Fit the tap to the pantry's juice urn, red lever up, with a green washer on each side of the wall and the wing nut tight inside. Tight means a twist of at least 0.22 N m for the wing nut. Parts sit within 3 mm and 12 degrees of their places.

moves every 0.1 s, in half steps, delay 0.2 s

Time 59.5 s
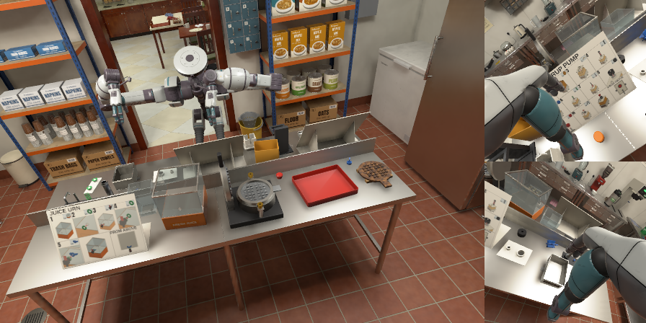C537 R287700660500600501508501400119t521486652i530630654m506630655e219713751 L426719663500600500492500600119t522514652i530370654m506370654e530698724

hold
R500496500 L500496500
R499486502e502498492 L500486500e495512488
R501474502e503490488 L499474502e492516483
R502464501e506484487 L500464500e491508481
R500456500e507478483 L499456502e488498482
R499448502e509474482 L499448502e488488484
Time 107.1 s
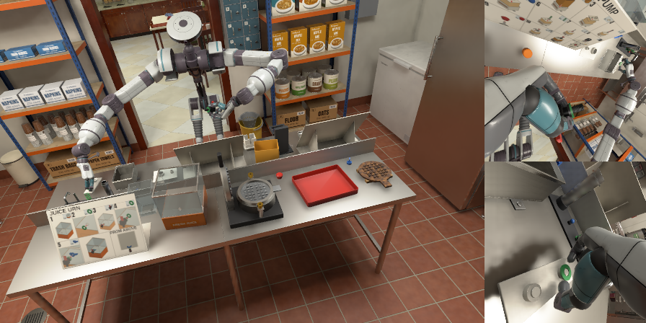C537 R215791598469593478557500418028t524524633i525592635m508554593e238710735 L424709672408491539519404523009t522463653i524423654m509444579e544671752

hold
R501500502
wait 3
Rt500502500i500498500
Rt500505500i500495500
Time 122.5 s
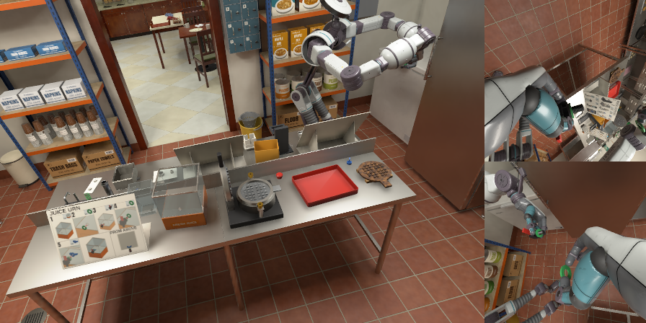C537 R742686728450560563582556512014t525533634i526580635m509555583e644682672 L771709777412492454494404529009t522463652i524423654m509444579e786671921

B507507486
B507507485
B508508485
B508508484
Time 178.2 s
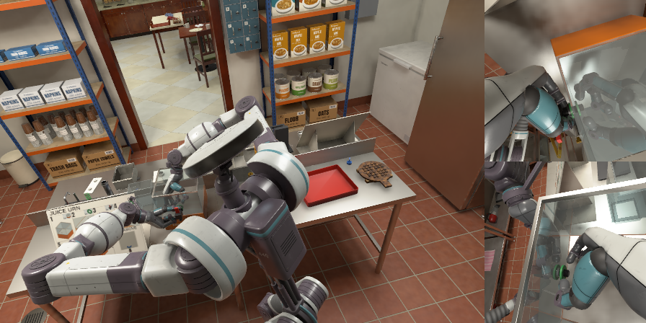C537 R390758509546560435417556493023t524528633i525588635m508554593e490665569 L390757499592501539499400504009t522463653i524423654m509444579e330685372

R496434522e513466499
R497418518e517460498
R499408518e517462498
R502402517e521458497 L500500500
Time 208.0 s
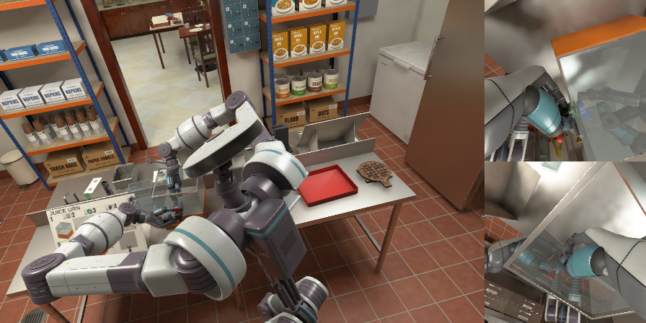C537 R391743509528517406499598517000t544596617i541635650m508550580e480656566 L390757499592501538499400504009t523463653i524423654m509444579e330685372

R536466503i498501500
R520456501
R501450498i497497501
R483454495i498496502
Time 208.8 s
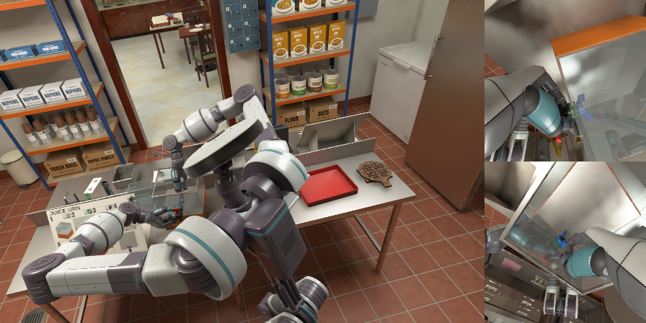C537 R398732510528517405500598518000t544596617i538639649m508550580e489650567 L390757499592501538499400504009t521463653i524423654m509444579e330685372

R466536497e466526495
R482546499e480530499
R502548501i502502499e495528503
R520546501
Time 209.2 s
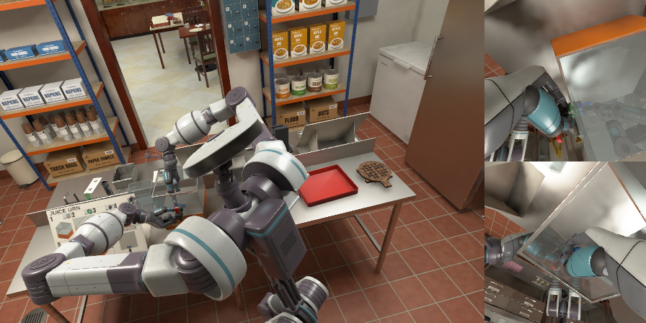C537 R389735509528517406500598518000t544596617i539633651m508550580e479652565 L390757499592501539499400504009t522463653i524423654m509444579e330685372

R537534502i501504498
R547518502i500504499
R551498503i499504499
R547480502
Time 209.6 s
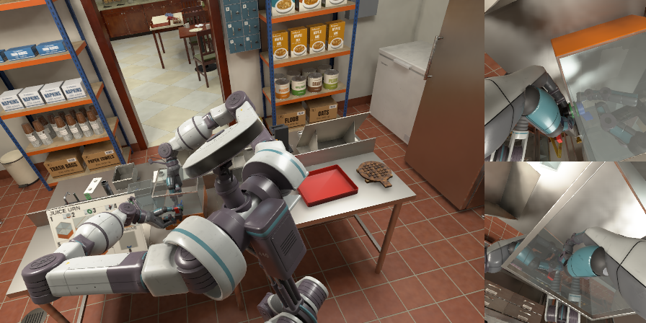C537 R391744509528517405499599517000t544596617i542634650m508550580e480657566 L390757499592501538499400504009t522463653i524423654m509444579e330685372

R532462502i498501500
R516452500i497499500
R496452499i497498501
R478456496
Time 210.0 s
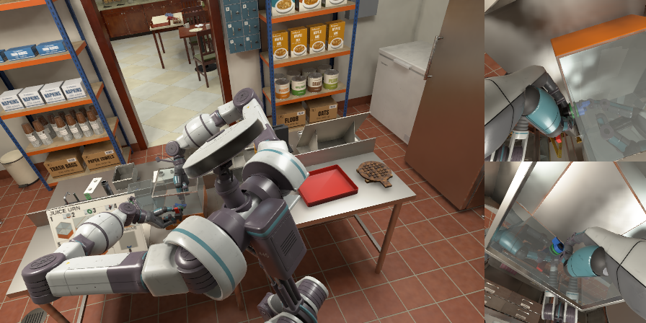C537 R400741510527517405499598517000t544596617i542640648m508550580e490654568 L390757499592501538499400504009t522463653i524423654m509444579e330685372

R462468496i499495502
R452482495
R450504495i501495502
R456524494i502497501
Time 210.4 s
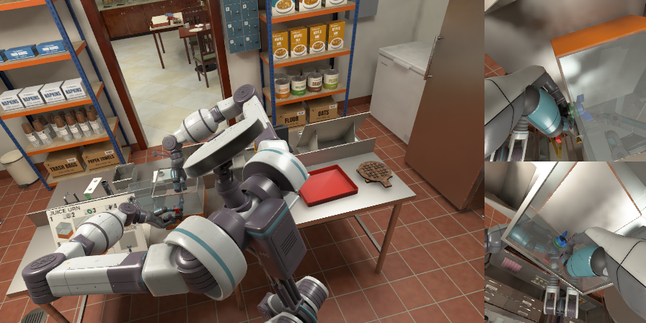C537 R398733509528517405500598518000t544596617i538640648m508550580e488650567 L390757499592501538499400504009t521463653i524423654m509444579e330685372

R469538498
R486548498i502500500
R506548500i502502499
R525544500e518524509
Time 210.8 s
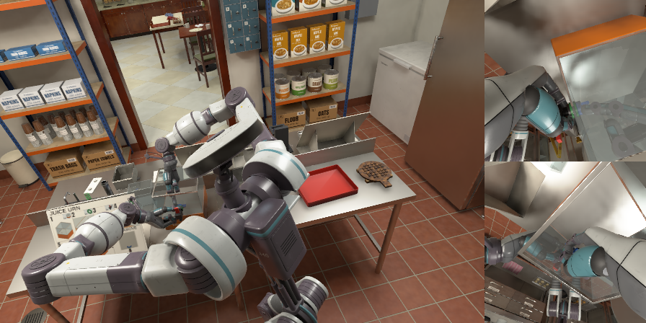C537 R388735508528517406500598517000t544596617i539633651m508550580e479652565 L390757499592501539499400504009t522463653i524423654m509444579e330685372

R539530502i501504498
R549514503i500504498
R549492503i499504499
R545474504
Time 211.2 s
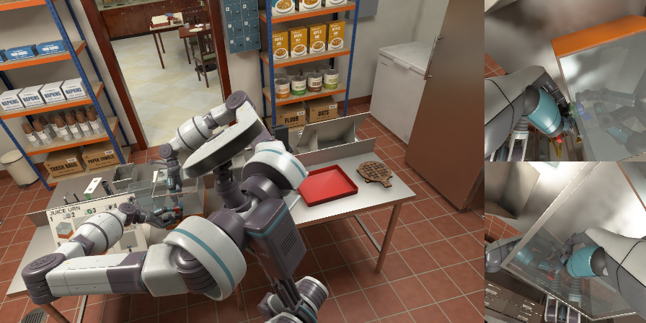C537 R392744508528517405499599517000t544596617i542634650m508550580e481656566 L390757499592501538499400504009t522463653i524423654m509444579e330685372

R529460501i497500500
R508456500i496497501
R492456498i496495502
R486466496i498496502
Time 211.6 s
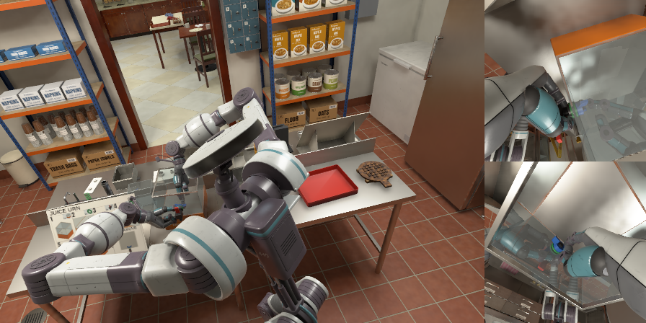C537 R400740509527517405499598517000t544596617i543641647m508550580e490654568 L391757499592501538499400504009t522463653i524423654m509444579e330685372

R485478496i500495502
R485486496i501494503
R482490497i502493503
R484492498i502492504
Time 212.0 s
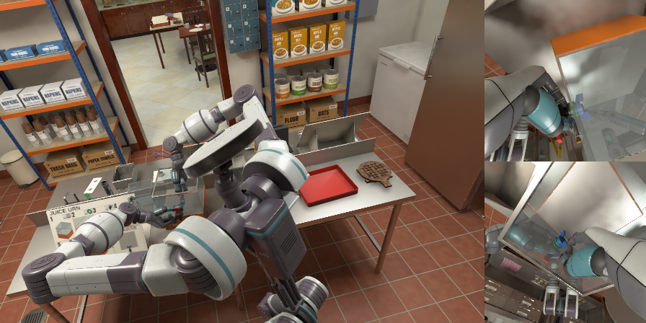C537 R399734509528517405500598518000t544596617i538643647m508550580e489650567 L390757499592501538499400504009t522463653i524423654m509444579e330685372

R486494496i502490504
Ri503489504
Ri504489504
Ri504489504
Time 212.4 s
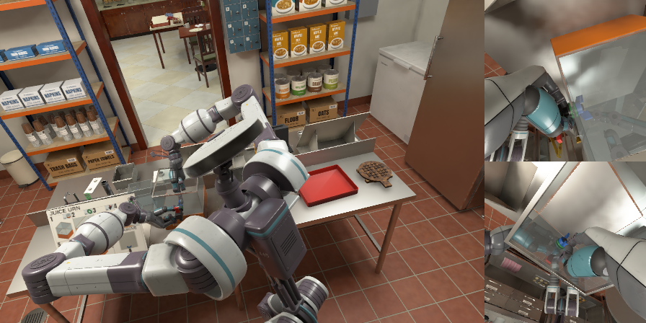C537 R396733509528517405501598518000t544596617i536641648m508550580e487650566 L390757499592501539499400504009t522463653i524423654m509444579e330685372

Ri505490503
R493496496
R487494494i506493502
R481492493i506495502
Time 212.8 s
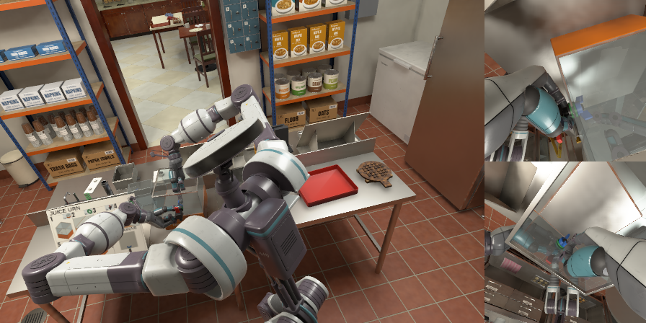C537 R396733509528517405501598518000t544596617i537635650m508550580e487649566 L390757499592501539499400504009t522463653i524423654m509444579e330685372

R481496493i506497501
R481500495i505498500
Ri506502499
Ri507504498
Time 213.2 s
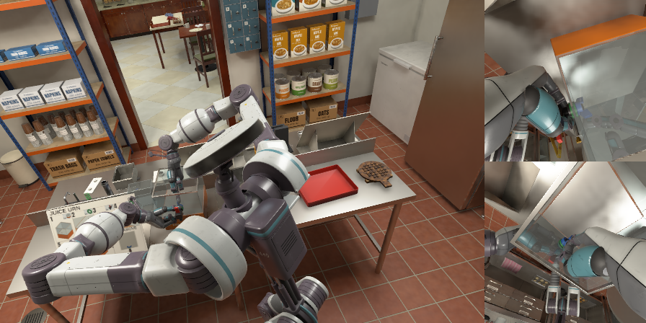C537 R394731508528517405501598518000t544596617i538629652m508550580e485649566 L390757499592501539499400504009t522463653i524423654m509444579e330685372

Ri507502499
Ri507503499
Ri508504499
R488504499i508505498
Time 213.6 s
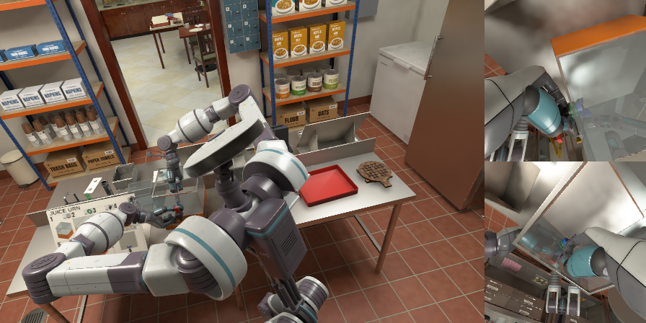C537 R394731508528517406502598518000t544596617i538628652m508550580e483649565 L390757499592501539499400504009t522463653i524423654m509444579e330685372

R482508499i508505498
R481508501i509506498
Ri509508497
R488504499i510510496
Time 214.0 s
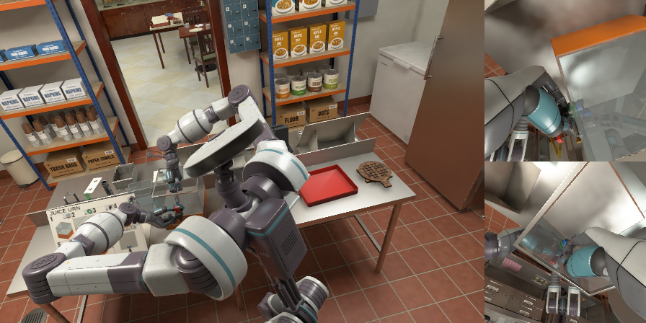C537 R393732508528517406502598518000t544596617i538627653m508550580e483649565 L390757499592501539499400504009t523463653i524423654m509444579e330685372

Ri510511496
Ri511512495
Ri511513494 Lt501483495i503518494
R496502501i511513494 Lt500494499i501506499
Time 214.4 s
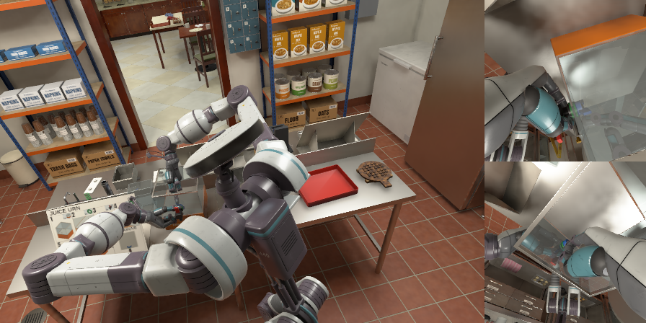C537 R392732508528516406502598518000t544596617i538628653m508550580e482649565 L390757499592501539499400504009t523463653i524423654m509444579e330685372

R499500504497500510500i511515493 Lt500501500i500499500
R502500507i511516493
R504500509499500510500i510517492 Lt500501500
R505500514i509518491 L496500499t500501500i500500499
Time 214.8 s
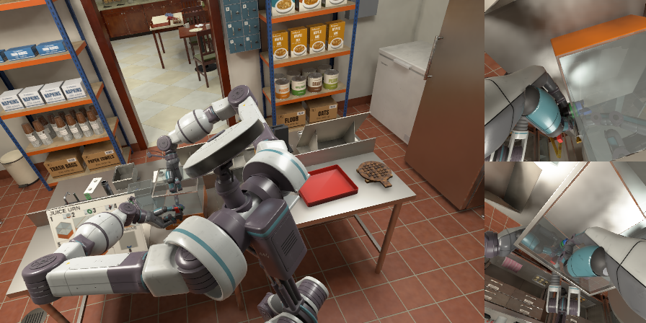C537 R393732508528516405501599517000t544596617i541631651m508550580e483649565 L390757499592500539499400504011t523465653i524422655m509444579e330685372

R504500518i508517491 L494500498t499503500i499498500
R503502521i507515492 L490500497t499507500i498493500m500501504
R502502525 L485500494t499509500i498489500m500502509
R501500529i505512494e517506505 L477500492t499506500i498489500m500502509
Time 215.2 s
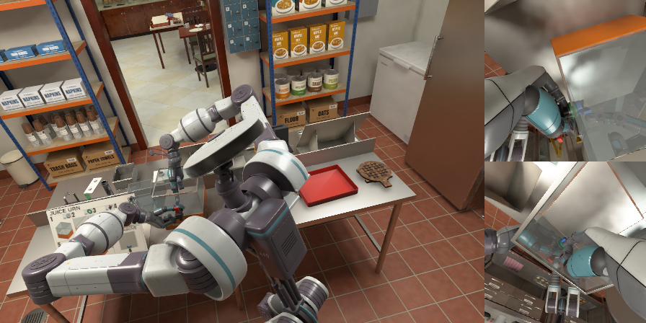C537 R395731510528516405498599516000t544596617i545639648m508550580e486650566 L390757499592501538499400504015t523467653i523419654m509444579e330685372

R499494529501500504500i504507496 L473500491i499495500m500501508
R496484524i493494504 L472498488i500500501m500500505
R493472519i491489506 L475494485i500502500m500500504
R490460514i492489506 L480488480
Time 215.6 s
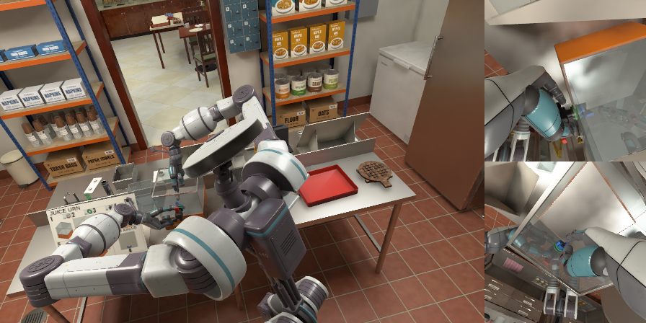C537 R395730515528517405497599517000t544596617i550649642m508550580e489651567 L386757497592501539499400504026t522474653i522408655m509446590e330685370

R491454512i496493503 L485482477
R494450509 L488478474
R496448507 L490474475
R500446508 L495470474e499480473
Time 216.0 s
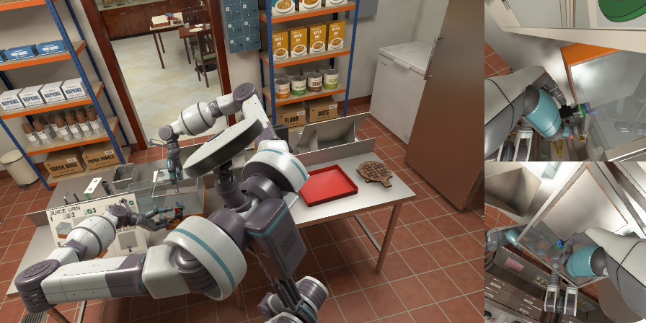C537 R394722518527517405497598517000t544596617i540637649m508550580e489647566 L382754493592501539499400504026t521474653i522410655m509446592e330684366

R502444509 L495468472e499476471
R502444507 L495470472
R502446507 L495470472
R502446507 L495470472
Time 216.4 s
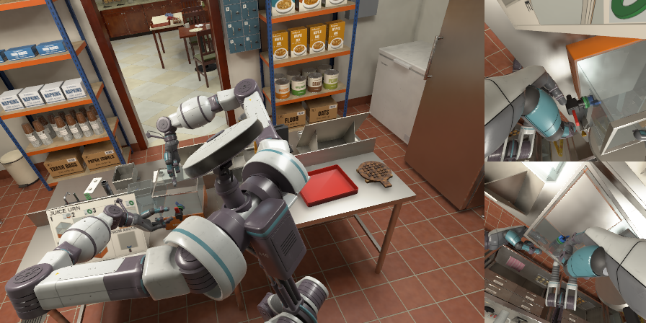C537 R393711520527517405496598517000t544596617i540636649m508550580e491643566 L381748488592501539499400504026t521474653i522410655m509446592e330680359

R502448507e509488498 L495472474
R501466504e504494499 L496482482
hold
hold
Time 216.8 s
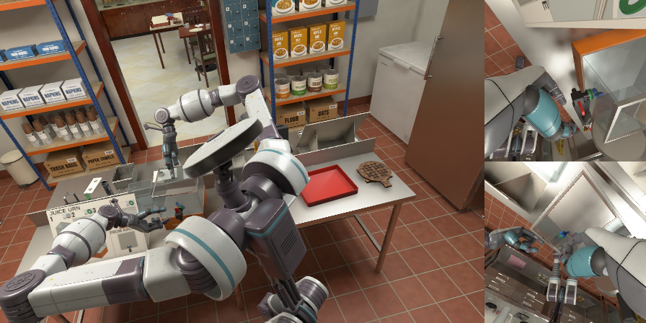C537 R394700521527517405496598517000t544596617i540636649m508550580e493639565 L380742482592501539499400504026t521474653i522410655m509446592e330677353

hold
hold
Rt500498503i500499501m500500501 L500500500
Rt498482519i497498502m500498514
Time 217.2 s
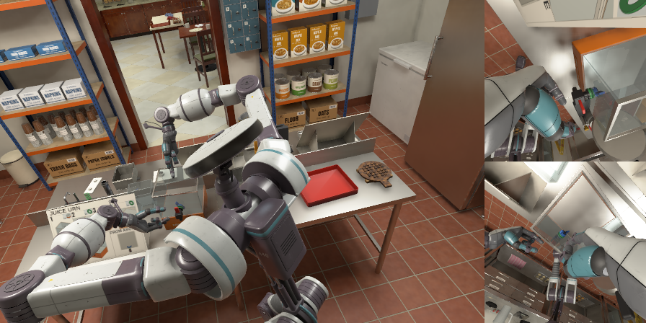C537 R394700521528517405496599517000t544596617i540636649m508550580e493638565 L380742482592501539499400504026t521474653i522410655m509446592e331676352

Rt492446537i493496503m499513549
Rt484415534i491494504m499552569
Rt484419517m498578555
Rt484441499m499565523
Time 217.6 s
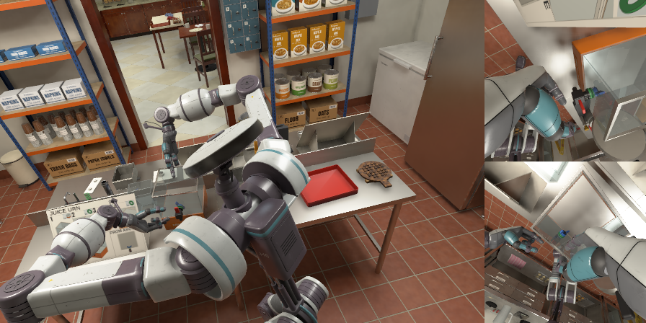C537 R394699521528517405496599517010t540562647i535634652m508552615e493638565 L380742482592501538499400504026t521474653i522410655m509446592e331676352

Rt491470494m500533502
Rm500512499
hold
hold
